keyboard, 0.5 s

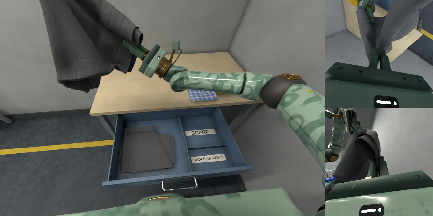R -111 183 413, -83 -49 27, 33 -3 94, 7. L -249 36 377, 38 83 42, -86 48 -18, 8. Base. Head -6 52. Camera 1388, 0 79 62, 100 0 0

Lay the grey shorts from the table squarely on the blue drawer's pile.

R> d3 r15 w10 k5 e3 l12 L> a28 f23 w27 i1 l7 x2
